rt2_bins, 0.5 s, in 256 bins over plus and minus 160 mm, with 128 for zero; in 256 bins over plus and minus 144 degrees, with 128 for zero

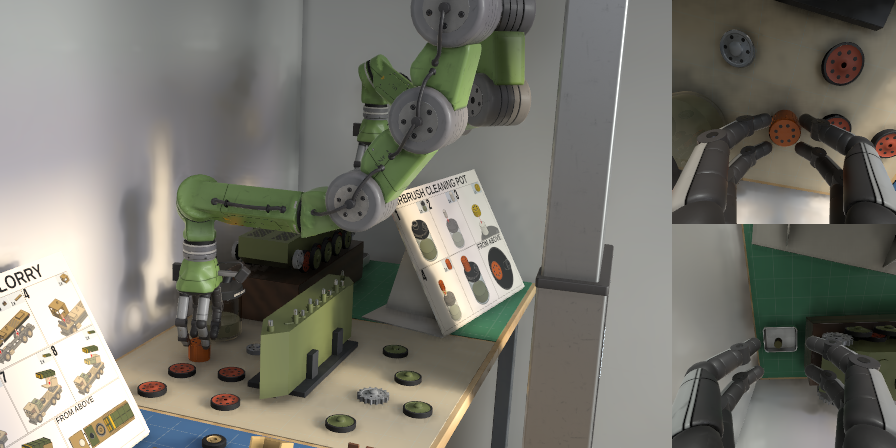R 394 -522 225, 0 0 -100, 6 100 0, 50, tips 18 -33 147, 18 33 147, -18 33 146, -18 -33 147. L 520 152 42, 0 0 -100, -15 99 0, 29, tips 19 23 145, 18 -21 145, -18 -21 145, -18 21 145. Base. Camera -172 1569 639, 29 -93 -24, -95 -31 4

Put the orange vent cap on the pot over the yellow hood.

0 128 128 128 128 128 128 154 128 128 128 128 128 128 128 128 128 128 128 128 128 128 118 128 128 128 255 128 110 121 128 152 117 128 153 116 128 104 117 128 128 128
